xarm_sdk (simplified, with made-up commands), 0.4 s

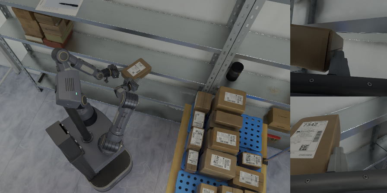R 532 77 1087, 93 14 -35, 13 -99 -5, 0. L 504 225 1089, 92 -19 -34, 17 98 -7, 0. Base. Camera -109 -668 2583, 34 35 -87, 75 -66 2
right.set_servo_cartesian([531.8, 77.4, 1087.0, -171.5, -69.5, -0.3])
right.set_gripper_position(0)
left.set_servo_cartesian([503.6, 224.6, 1088.7, -168.4, 69.6, -179.0])
left.set_gripper_position(0)
base.move(0.0, 0.0, 0.0)

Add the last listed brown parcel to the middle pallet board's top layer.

right.set_servo_cartesian([526.0, 92.1, 1089.9, -169.6, -69.8, 0.1])
right.set_gripper_position(9)
left.set_servo_cartesian([504.4, 210.4, 1090.4, -167.4, 70.0, -180.3])
left.set_gripper_position(3)
base.move(9.4, -15.1, -2.6)
